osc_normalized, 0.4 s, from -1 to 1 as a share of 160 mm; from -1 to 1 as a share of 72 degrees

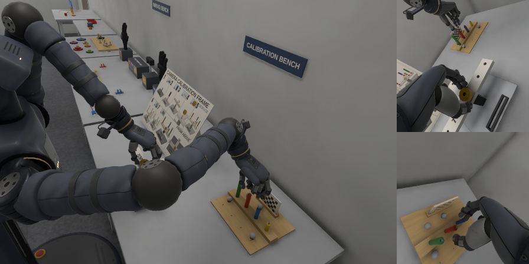R 650 -361 107, 0 1 -100, 50 -86 0, 40, tips 15 20 124, 24 75 126, 6 75 126, -10 40 66, -22 39 60. L 382 -112 121, 0 0 -100, -86 52 0, 36, tips 15 -21 124, 24 -72 126, 7 -72 125, -10 -40 66, -22 -39 59. Base. Camera 192 -737 683, 44 70 -55, 87 -49 8

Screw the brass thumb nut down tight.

[0.000, 0.000, 0.000, 0.000, 0.000, 0.000, 0.17, 0.000, 0.000, 0.000, 0.000, 0.000, 0.000, 0.000, 0.000, 0.000, 0.000, 0.000, 0.000, 0.000, 0.000, 0.000, 0.001, 0.003, -0.002, 0.000, 0.000, -0.051, 0.47, 0.003, -0.013, 0.001, 0.000, 0.059, 0.000, -0.005, 0.047, 0.001, 0.000, 0.000, 0.000, 0.000, 0.000, 0.000, 0.000, 0.000, 0.000]
